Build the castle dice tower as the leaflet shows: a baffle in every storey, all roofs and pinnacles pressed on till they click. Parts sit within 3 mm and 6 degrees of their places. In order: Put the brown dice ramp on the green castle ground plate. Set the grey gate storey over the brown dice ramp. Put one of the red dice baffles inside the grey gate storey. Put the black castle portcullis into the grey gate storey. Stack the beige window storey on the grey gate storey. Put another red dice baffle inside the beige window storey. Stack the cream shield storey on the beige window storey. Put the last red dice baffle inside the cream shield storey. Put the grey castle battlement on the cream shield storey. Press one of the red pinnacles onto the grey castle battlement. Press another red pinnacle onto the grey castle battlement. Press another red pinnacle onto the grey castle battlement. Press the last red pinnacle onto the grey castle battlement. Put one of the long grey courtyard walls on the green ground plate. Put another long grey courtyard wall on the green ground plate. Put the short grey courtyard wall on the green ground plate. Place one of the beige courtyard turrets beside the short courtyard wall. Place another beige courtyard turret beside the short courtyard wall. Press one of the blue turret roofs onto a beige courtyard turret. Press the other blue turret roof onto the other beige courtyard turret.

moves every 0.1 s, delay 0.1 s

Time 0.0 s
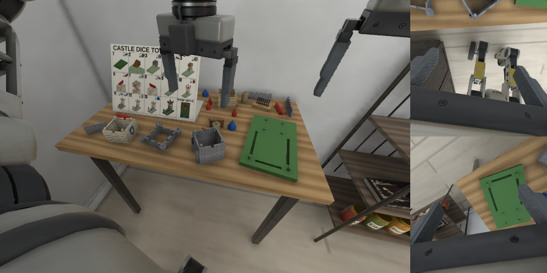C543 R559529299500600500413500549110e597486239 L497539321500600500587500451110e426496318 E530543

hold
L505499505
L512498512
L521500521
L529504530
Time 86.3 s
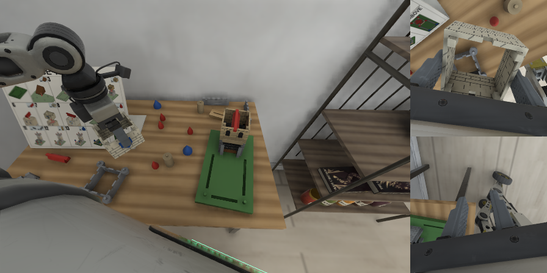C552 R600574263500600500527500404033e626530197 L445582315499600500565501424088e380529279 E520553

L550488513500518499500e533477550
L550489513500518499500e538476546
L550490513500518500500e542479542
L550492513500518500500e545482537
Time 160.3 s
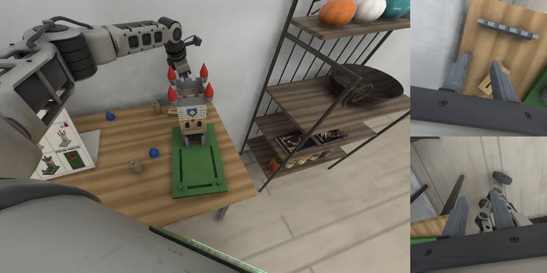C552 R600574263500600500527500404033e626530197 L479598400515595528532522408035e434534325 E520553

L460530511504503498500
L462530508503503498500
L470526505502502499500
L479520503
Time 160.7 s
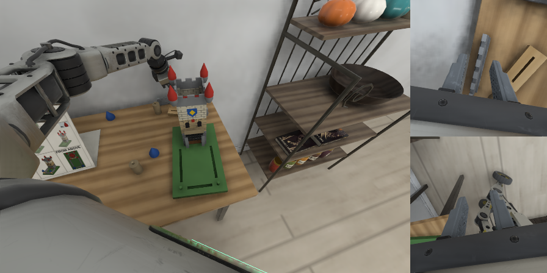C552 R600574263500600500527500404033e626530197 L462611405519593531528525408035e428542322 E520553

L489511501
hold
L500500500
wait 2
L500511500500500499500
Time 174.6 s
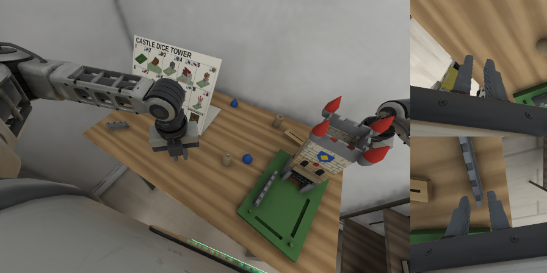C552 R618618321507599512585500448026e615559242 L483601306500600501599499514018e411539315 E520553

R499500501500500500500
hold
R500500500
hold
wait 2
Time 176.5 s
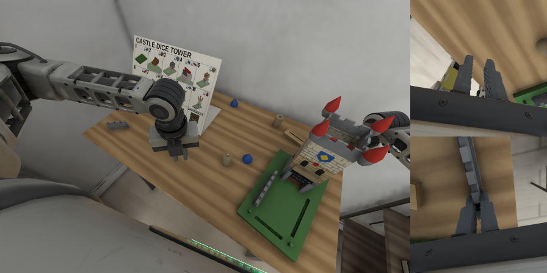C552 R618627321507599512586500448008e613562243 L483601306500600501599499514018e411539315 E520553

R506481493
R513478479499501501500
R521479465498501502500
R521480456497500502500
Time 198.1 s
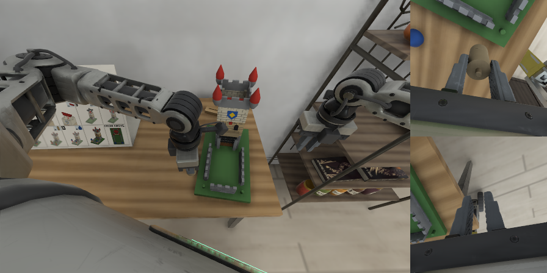C552 R577601314501600500599499485018e615537254 L492604300500600501509501400031e421544319 E520553

L522514482499498500500e530512505
L507522494e509512499
L499517499
hold
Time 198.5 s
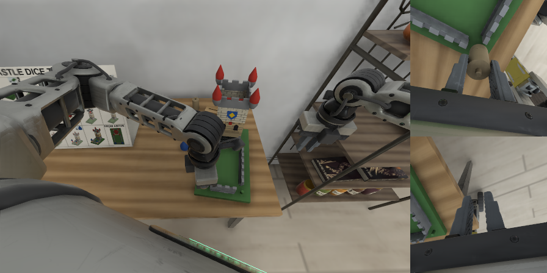C552 R577601314500600500599499485018e615537254 L500611293499600500512500401031e434549322 E520553

L500500500
hold
hold
L500501500501500500500
L501503500
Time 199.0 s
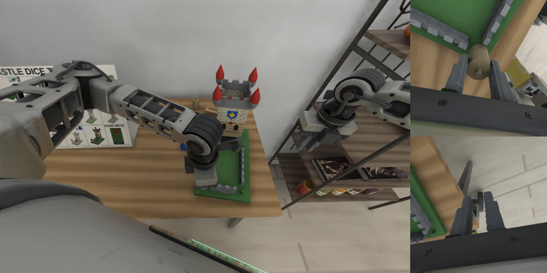C552 R577601314500600500599499485018e615537254 L500611293500600500512500401031e434550321 E520553

L500506500
L500507500
L500507500
L500508500
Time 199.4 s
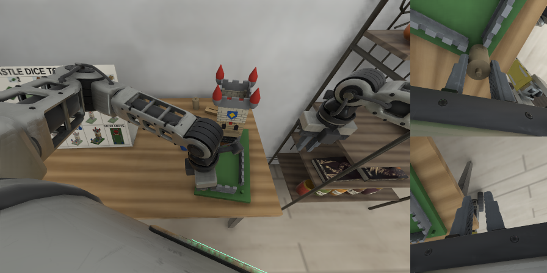C552 R577601314500600500599499485018e615537254 L500614293500600500512501401031e434551321 E520553

L500508500
L500507500
hold
hold
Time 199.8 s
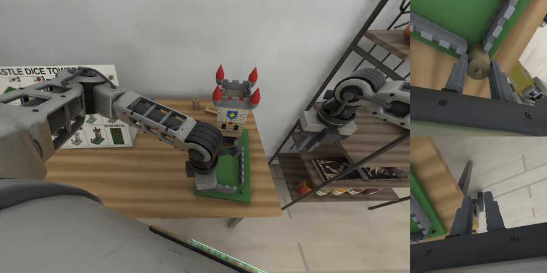C552 R577601315500600500599499485018e615537255 L500616293500600501512501401031e434553321 E520553

hold
L500502500500500499513
hold
hold
hold
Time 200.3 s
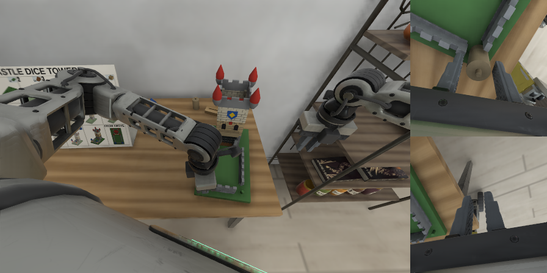C552 R577601314500600500599499485018e615537254 L500617293500600501512501401044e434553320 E520553

L500493500
L500482500
L496476508500499500500
L489477523501497499500
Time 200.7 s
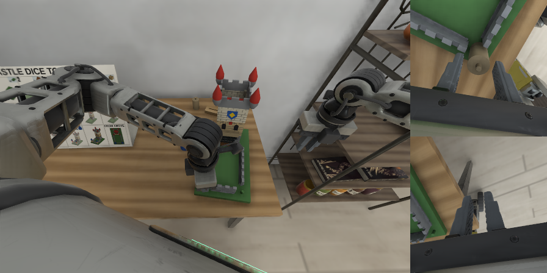C552 R577601314500600500599500485018e615537254 L500612293500600501512501401044e433551321 E520553

L485483536501494496506
L483489544501492494500
L484493549501490494500
L486495551501490494500
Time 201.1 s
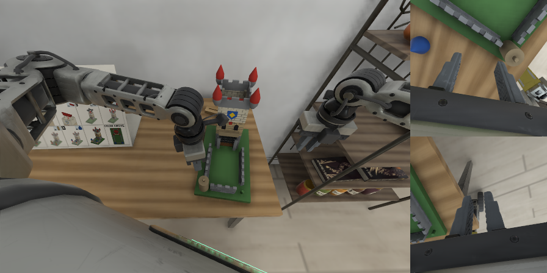C552 R577601315500600500599500485018e616537254 L493605310507600502521501402050e420544319 E520553

L487496551502490494500e478489490
L489496552502489494500
L491496552502489494500
L493497552503490494500
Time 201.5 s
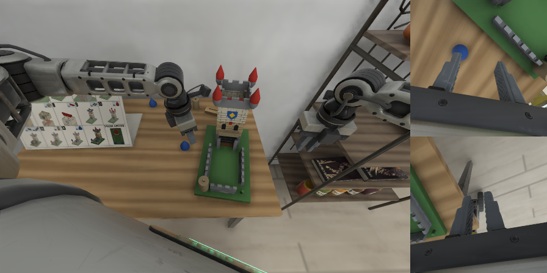C552 R577601315500600500599500485018e615537255 L488603332515599506537500407050e410540314 E520553

L494498553504490494500
L496499554503490494500
L498500554503490495500
L500500554504490495500
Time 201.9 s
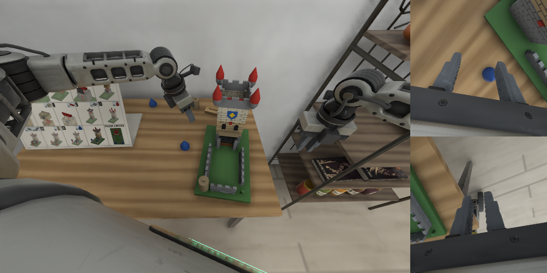C552 R577601314501600500599499485018e615538255 L486603356522597513550500414050e410540314 E520553

L503501553504490494500e517502509
L504503553505489495500e522503511
L506507553505489495500e526506511
L508511551505490495500e531509511
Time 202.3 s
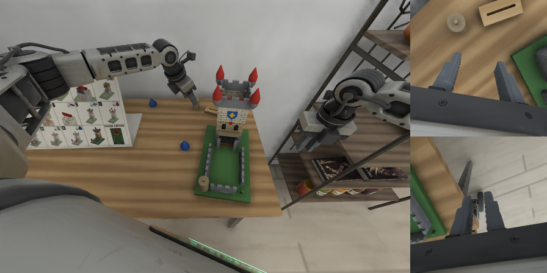C552 R577601314501600500599499485018e615537255 L487604379527594522563500423050e418542318 E520553

L507515541504493497500
L506519526502496498500
L505516513
L503508505
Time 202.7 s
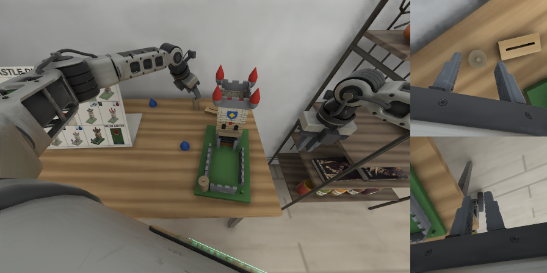C552 R577601314501600500599499485018e615537254 L489611394529591528570499429050e430546322 E520553

L501502501
hold
hold
L500500500
hold
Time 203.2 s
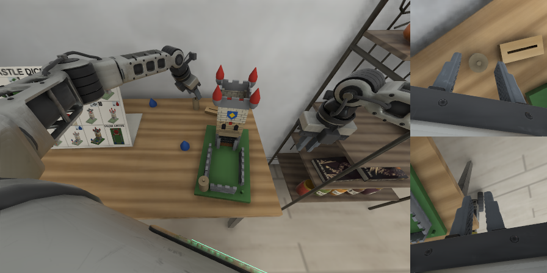C552 R577601314500600500599499485018e615538254 L490612395529591528570500429050e432547322 E520553

L501504500
L502512500501500500500
L502519500
L500521500
L500516500
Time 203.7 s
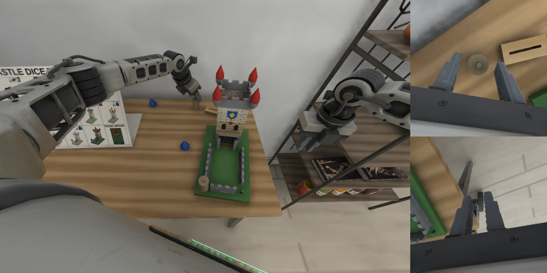C552 R577601314500600500599499485018e615538255 L490616395529591529570500429050e434550321 E520553

hold
hold
hold
L500500500500500501460
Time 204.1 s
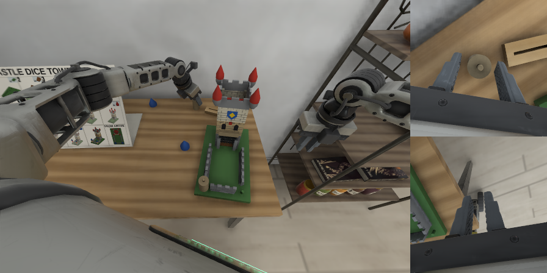C552 R577601314500600500599499485018e615537255 L490620395529591529570500429050e435552321 E520553

L500500500500500500460
L500500500500500500460
L499500500500500500490
L499494498500500500490
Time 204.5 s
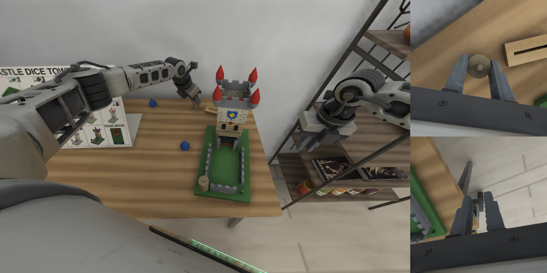C552 R577601315500600500599499485018e615537255 L490620395529591529570500429031e435552321 E520553

L499484495500500500490
L497475486
L493472470500501500500e463483494
L492473458e457482489
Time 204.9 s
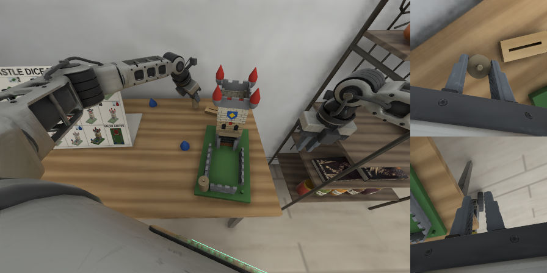C552 R577601314500600500599500485018e615537254 L490614392529591529570501429031e429549321 E520553

L494474453499502500500
L497476451499502500500
L499477451499502500500
L502479450499502500500
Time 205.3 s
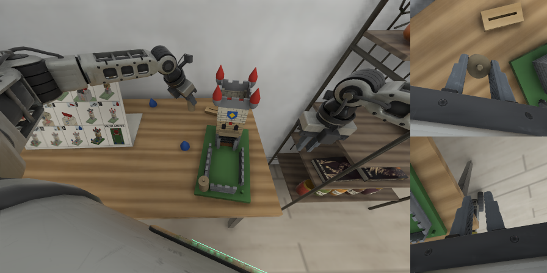C552 R577601314500600500599500485018e615538254 L487603373529591529569501427031e413542315 E520553

L505481449499502500500
L509483449500502500500
L512484449500502500500
L515487449499502500500e499494501
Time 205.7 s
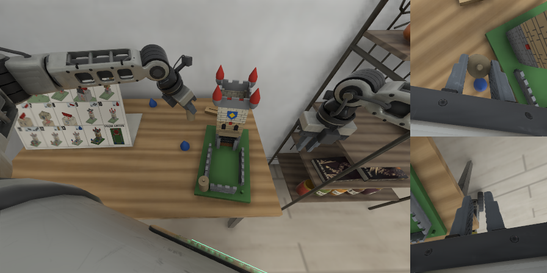C552 R577601314500600500599500485018e615538255 L489595351530591528567501425031e405539310 E520553

L517490449499502500500
L521492450499502500500
L524495451500502500500
L528498452500502500500
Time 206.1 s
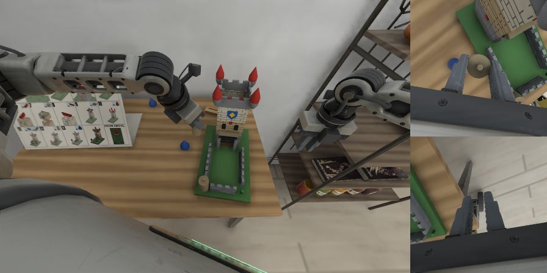C552 R577601315500600500599499485018e615537255 L496590329531591527565501424031e407538312 E520553

L530501454499502500500
L532504457499502500500
L534508459500502500500
L537512461500503499500e558518510
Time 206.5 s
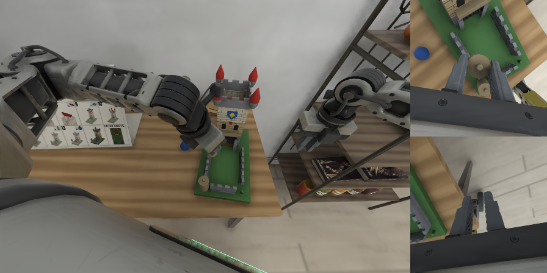C552 R577601315501600500599499485018e615537254 L509590309531591526563501422031e424544320 E520553

L538516464e558517505
L536522470500502500500
L533529475
L524532483
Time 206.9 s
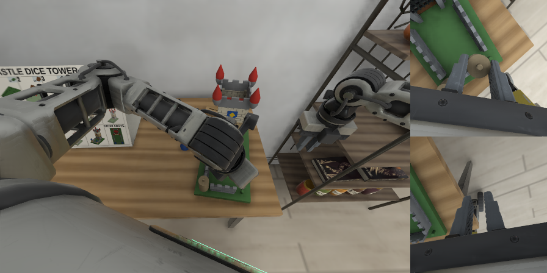C552 R577601314501600500599499485018e615537255 L525597293532591525560501420031e449552323 E520553

L511531492
L502523499
L499510501
hold
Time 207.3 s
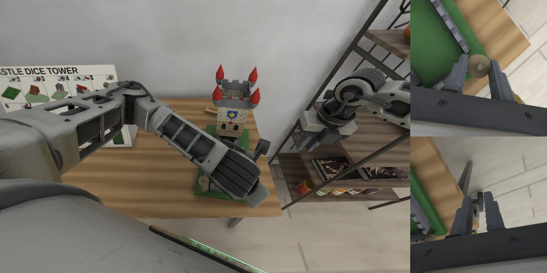C552 R577601314501600500599499485018e615537254 L531609289533591525560501420031e456560319 E520553

hold
hold
L500500500
Le502491504
Le507479508
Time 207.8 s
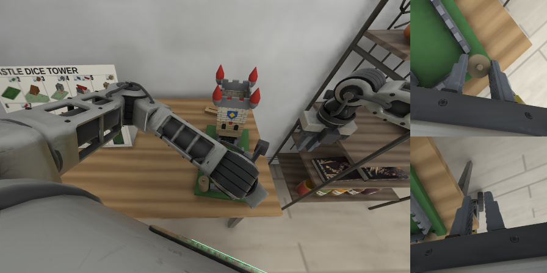C552 R577601314500600500599499485018e615537254 L531610289533591525560500420031e455560319 E520553

Le510471511
Le512469510
Le512469508
Le513468506
